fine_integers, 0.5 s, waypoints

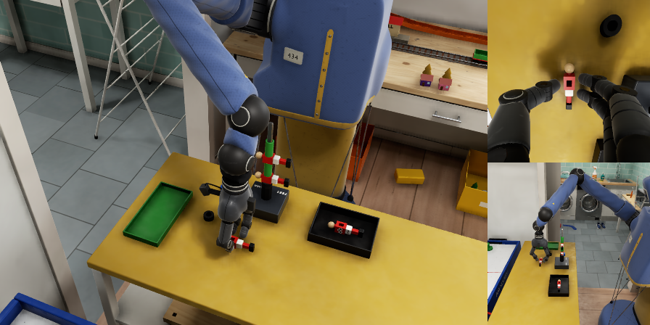R 803 2 31, 0 -1 -100, -100 4 0, 30, tips 0 -26 176, 15 26 178, -15 26 178. Camera 1595 313 1042, -70 -26 -67, -36 93 2
80347,178,3130,21750,-22548,177,2972,0,-2638,17636,1517,2575,17802,-1517,2592,17767

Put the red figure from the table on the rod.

80324,167,2394,21667,-22764,150,2463,0,-2221,17675,1517,2086,17809,-1517,2186,17767
